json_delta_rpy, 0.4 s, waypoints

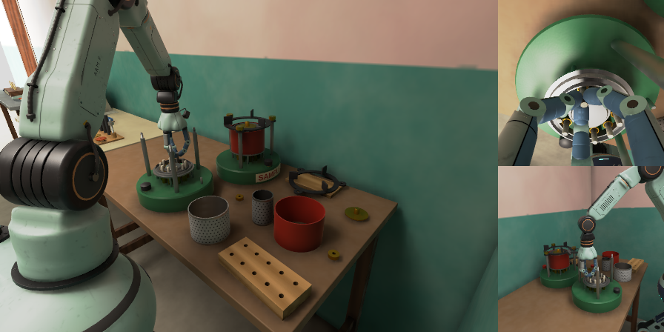R 422 172 136, 0 0 -100, -38 -93 0, 3, tips 0 -6 145, 10 6 146, -8 5 145. Base. Camera -246 -485 506, 79 44 -43, 48 -88 -2

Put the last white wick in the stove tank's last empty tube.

{"arm": {"position": {"x": -0.7, "y": 1.2, "z": -16.8}, "rotation": {"roll": 0.0, "pitch": -0.1, "yaw": 0.1}, "grip": 0.00, "thumb": {"thumb_x": 1.0, "thumb_y": 11.1, "thumb_z": -6.0}, "index": {"index_x": -18.9, "index_y": -9.2, "index_z": -11.9}, "middle": {"middle_x": 17.9, "middle_y": -6.9, "middle_z": -11.0}}, "base": {"forward": 0.1, "left": -0.1, "turn_left": 0.0}}
